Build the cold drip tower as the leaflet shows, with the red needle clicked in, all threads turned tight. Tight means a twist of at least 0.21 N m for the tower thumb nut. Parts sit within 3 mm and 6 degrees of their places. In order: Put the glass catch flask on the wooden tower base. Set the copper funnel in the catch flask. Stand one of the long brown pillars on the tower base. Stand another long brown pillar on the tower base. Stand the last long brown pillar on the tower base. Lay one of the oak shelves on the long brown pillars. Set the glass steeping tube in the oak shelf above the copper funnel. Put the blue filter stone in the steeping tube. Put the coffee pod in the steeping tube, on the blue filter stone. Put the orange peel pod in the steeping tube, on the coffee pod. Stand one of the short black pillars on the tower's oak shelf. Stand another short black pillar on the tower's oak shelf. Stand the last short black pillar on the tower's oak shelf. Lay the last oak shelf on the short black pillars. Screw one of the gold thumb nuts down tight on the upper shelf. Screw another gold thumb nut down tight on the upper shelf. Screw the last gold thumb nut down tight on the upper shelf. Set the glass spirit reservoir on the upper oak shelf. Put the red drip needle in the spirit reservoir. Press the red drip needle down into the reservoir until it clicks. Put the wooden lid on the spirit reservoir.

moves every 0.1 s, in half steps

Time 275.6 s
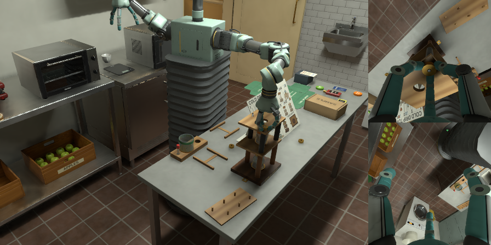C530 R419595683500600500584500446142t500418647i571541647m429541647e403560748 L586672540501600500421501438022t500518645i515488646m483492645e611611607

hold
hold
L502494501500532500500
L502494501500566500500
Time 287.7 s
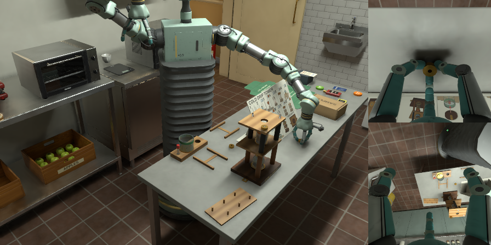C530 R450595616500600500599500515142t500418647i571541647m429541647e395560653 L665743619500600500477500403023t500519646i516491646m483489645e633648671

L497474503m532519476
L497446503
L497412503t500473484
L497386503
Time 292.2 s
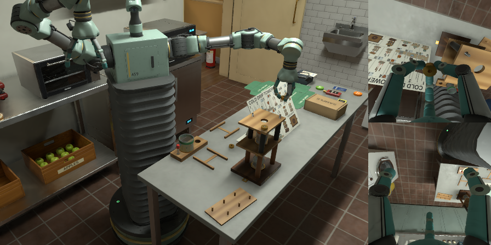C530 R412594537500600500593500538142t500418647i571541647m429541647e350560560 L620660590500600500501500400022t500519646i516491646m482490645e584606651

hold
hold
hold
hold
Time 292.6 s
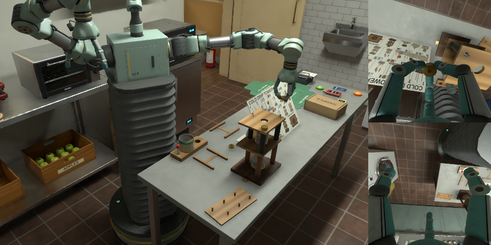C530 R412595536500600500593500538142t500418647i571541647m429541647e350560560 L620661589500600501501501400022t500519646i516491646m482490645e584606650

hold
hold
hold
hold
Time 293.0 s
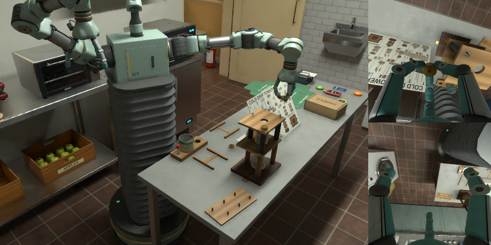C530 R412595536500600500593500538142t500418647i571541647m429541647e350560560 L620660589500600500501500400022t500519646i516491646m482490645e584606650

hold
L494496495500480500500
L492494491500458500500
L489494485500430500500
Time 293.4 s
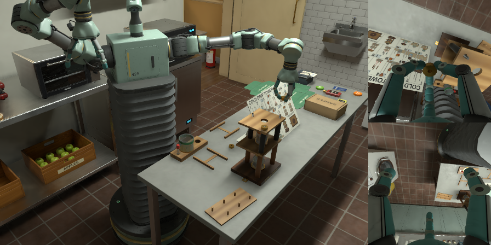C530 R412595536500600500593500538142t500418647i571541647m429541647e350560560 L620661589500600501510501401022t500519646i516491646m482490645e584607649

L486494480501410498500
L484494476501396498500
L484494473501390498500
R496498502 L484494473500386500500
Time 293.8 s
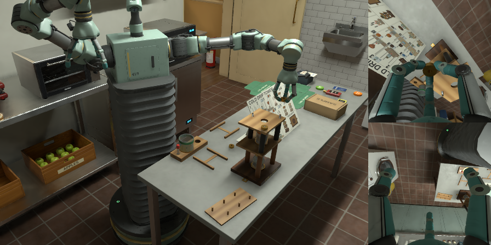C530 R412595536500600500593500538142t500418647i571541647m429541647e350560560 L618660585500600501561501421022t500519646i516491646m482490645e584607646

L484492473500386500500
L484492473500384500500
L485494474501384498500
L484494473501384498500
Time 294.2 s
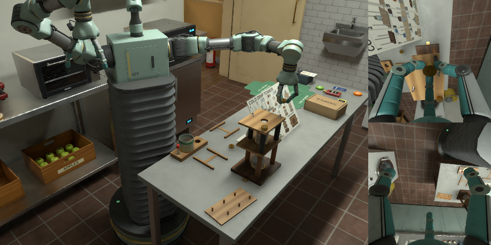C530 R412595536500600500593500538142t500418647i571541647m429541647e350560560 L616660580499600501597501476022t500519646i516491646m482490645e583608642

L485494471501386498500
L484494473501386498500t501473483i467520474
L484494473501386498500
L484494473501384498500
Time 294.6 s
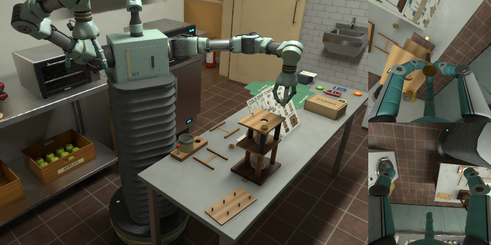C530 R412595536500600500593500538142t500418647i571541647m429541647e350560560 L614659575499600501592500540022t500518645i516491646m482489645e583609637

L485494474501384498500
L485494474501384498500
L485494474501386498500
L484494473501386498500
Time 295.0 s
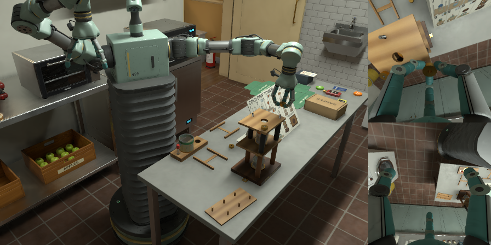C530 R412595536500600500593500538142t500418647i571541647m429541647e350560560 L612659570499600502547499588022t500518645i516491646m482489645e582611632

L485498474501392498500
L487514481501412498500
L490528487500440500500
L494528495500466500500
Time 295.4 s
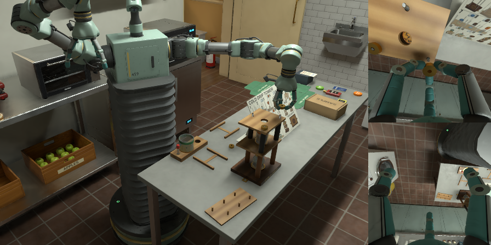C530 R412595536500600500593500538142t500418647i571541647m429541647e350560560 L610661566499600502495498600022t500518645i516491646m482489645e581613628

hold
hold
hold
hold
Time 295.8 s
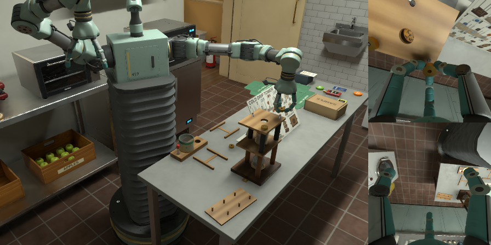C530 R412595536500600500593500538142t500418647i571541647m429541647e350560560 L610663566498600502488498599022t500518645i516491646m482489645e581615628

L495510503498500499500
L495520503496500499500
L495528503
L497526503
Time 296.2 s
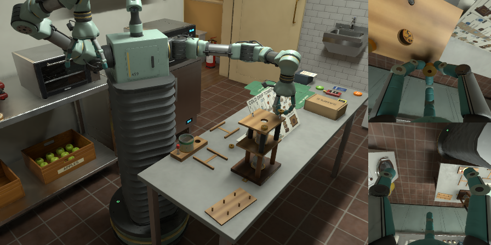C530 R412595536500600500593500538142t500418647i571541647m429541647e350560560 L610667566499600500488500599022t500518645i516491646m482489645e581617629

L497524503
L497518500
L496512502
hold
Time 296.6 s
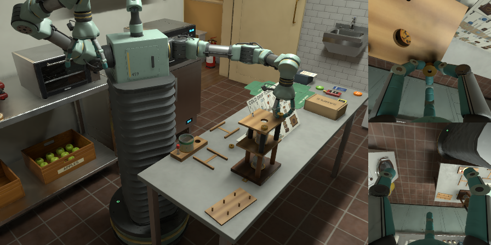C530 R412595536500600500593500538142t500418647i571541647m429541647e350560560 L610671566499600500488500599022t500518645i516491646m482489645e581619630

L496500502
hold
hold
L496498502500522500500t501475485i469519476m529520478
L497498503500548500500t501476486i470518478m528519479
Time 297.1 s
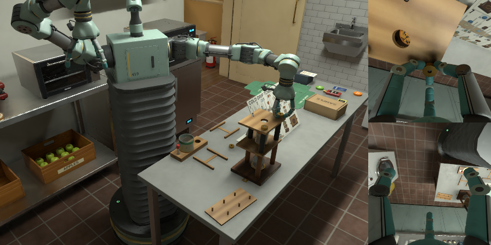C530 R412595536500600500593500538142t500418647i571541647m429541647e350560560 L610671566499600500494500600022t500518645i516490646m482490645e581619630

L497498503500584500500t501477487i471518479m527518481
L497498503500614500500t501477487i472518480
L497498503500634497500t501477488m527517482
L499498502498642499500
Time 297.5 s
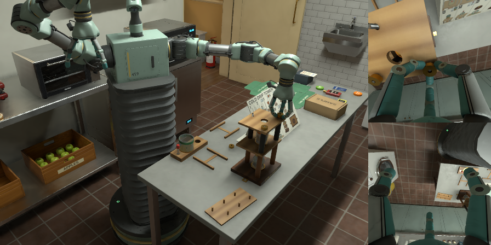C530 R412595536500600500593500538142t500418647i571541647m429541647e350560560 L610671566499600500555500583023t500519646i516491646m482490645e581617630

L499498502500644500500t501478488i473517481m526516482
L500498503500644500500t501477488m526516483
L499500502501644498500t501478488
L499498502501644498500t501478488
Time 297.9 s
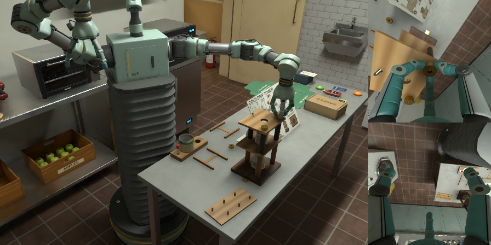C530 R412595536500600500593500538142t500418647i571541647m429541647e350560560 L610671566500600501599500515023t500519646i516491646m482490645e581615630

L499498502500644500500
L500498500500644500500
L500498500500644500500
L498498499498646499500
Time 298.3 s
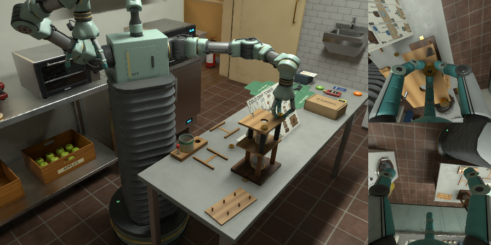C530 R412595536500600500593500538142t500418647i571541647m429541647e350560560 L610671566501600501578500437023t500519646i516491646m482490645e581613630

L498498499500646500500
L498498499500646500500
L497498500500644500500
L497498500500644500500
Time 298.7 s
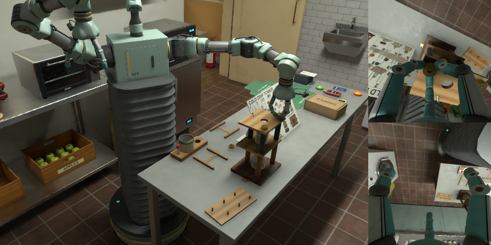C530 R412595536500600500593500538142t500418647i571541647m429541647e350560560 L611671566501600500506500400023t500519646i516491646m482490645e581611630

L497498500500644500500
L496498499500644500500
L496498499498644499500
L494498500498646499500
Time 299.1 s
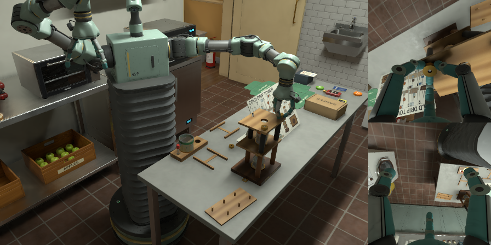C530 R412595536500600500593500538142t500418647i571541647m429541647e350560560 L610671565501600499430500428023t500519646i516491646m482490645e581609631

L494498500500646500500
L494498500500646500500
L494498500500644500500
L496498502500636500500
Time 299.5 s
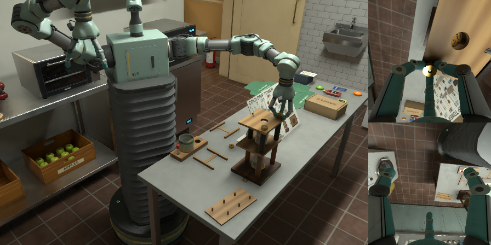C530 R412595536500600500593500538142t500418647i571541647m429541647e350560560 L610671565500600499400500504023t500519646i516491646m482490645e581608631

L496498502500598500500t501478488i474517482
L496498502500554500500
hold
hold
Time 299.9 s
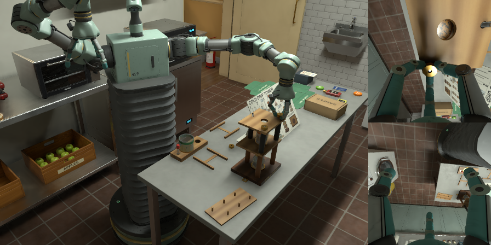C530 R412595536500600500593500538142t500418647i571541647m429541647e350560560 L610671565500600499407500536023t500519646i516491646m482490645e581607630

hold
hold
L496498502500498500500t500488495i486509493m514509493
L496498502500492500500t500501500i499500500m501500500
L496498502500474500500t500502500i501499500m499500500
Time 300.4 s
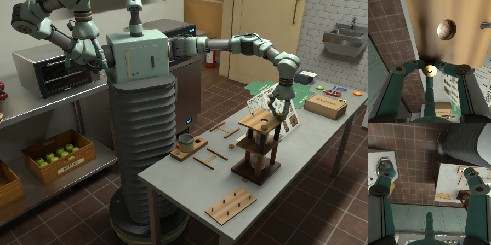C530 R412595536500600500593500538142t500418647i571541647m429541647e350560560 L610671565499600499406500534026t500520646i517490647m481488646e581607630

L497498500500450500500t500503500i502499500m498499500
L499498502500416500500t500503500i503499500m498499500
L499496502500388500500
L497496503500370500500
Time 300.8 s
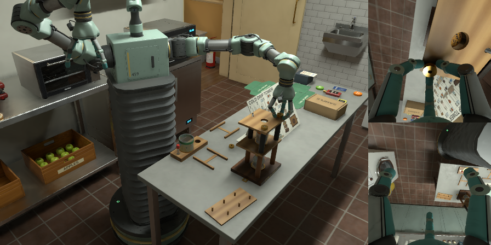C530 R412595536500600500593500538142t500418647i571541647m429541647e350560560 L610671565500600499401500486031t500524646i520489647m479487646e581608630

L497496503500364500500
L499496504500362500500
L497496503500360500500t500501500i502498500m500501500
L500496503500360500500m499500500
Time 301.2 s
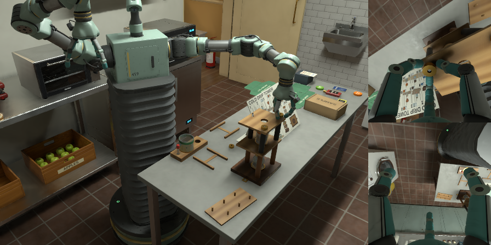C530 R412595536500600500593500538142t500418647i571541647m429541647e350560560 L610671565500600499441500419033t500524646i521488647m478487646e581609631

L499498502500360500500t500502500
L497498503500360500500
L497496503500360500500i501500500
L497496503500360500500
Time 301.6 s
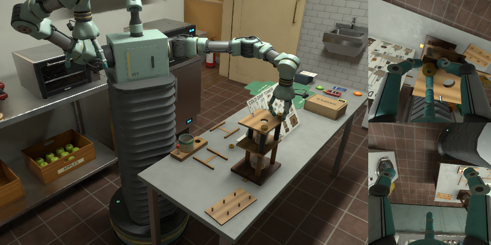C530 R412595536500600500593500538142t500418647i571541647m429541647e350560560 L611671565501600500518500402035t500526646i522487647m478487646e581611631

L497496503500360500500
L496496505500360500500
L497496503500360500500
L497498503500360500500
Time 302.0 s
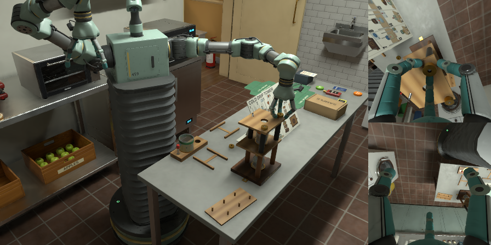C530 R412595536500600500593500538142t500418647i571541647m429541647e350560560 L610671566500600500583500445036t500526646i523487647m478487646e581612631

L496498502500360500500
L496496502500360500500
L495496503500360500500
L496496502500360500500
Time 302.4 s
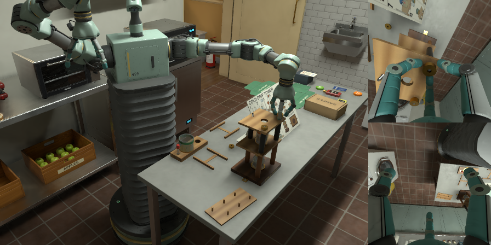C530 R412595536500600500593500538142t500418647i571541647m429541647e350560560 L610671566500600500597500522036t500526646i523487647m478487646e581614630

L496496502498358499500
L496496502498358499500
L497496503500360500500
L497496503500360500500
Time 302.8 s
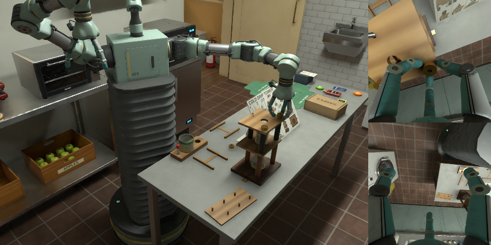C530 R412595536500600500593500538142t500418647i571541647m429541647e350560560 L610671566500600500551500586036t500526646i523487647m478487646e582616631

L499498502500360500500
L497496500498360499500
L497498500498360499500
L496496502500360500500
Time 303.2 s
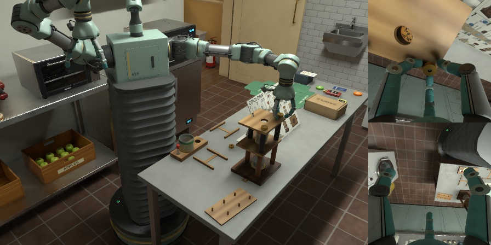C530 R412595536500600500593500538142t500418647i571541647m429541647e350560560 L610671565500600500473500596036t500526646i523487647m478487646e581619630

L497496503500368500500
L497496503500404500500
hold
hold
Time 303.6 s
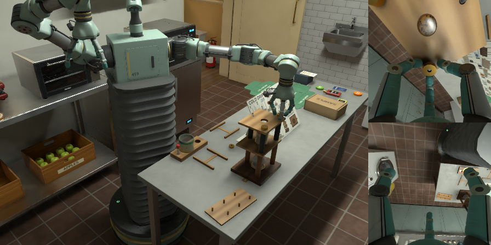C530 R412595536500600500593500538142t500418647i571541647m429541647e350560560 L610671566500600500429500570036t500526646i523487647m478487646e581621630

hold
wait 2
L497496500498502499500t500496500i495502500m504502500
L497496500498504499500
L497496503500510500500t500496500i495503500m504502500
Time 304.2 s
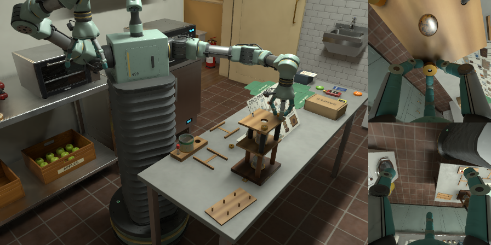C530 R412595536500600500593500538142t500418647i571541647m429541647e350560560 L610670565501600500429501570030t500523646i519489647m480488646e581621630

L497496503500516500500t500496500i495503499m504502500
L497496503500532500500t500496500i498502500m504502500
L497498503500552500500t500497499i494504497m505503498
L497498503500584500500t500489494i484510491m515509491
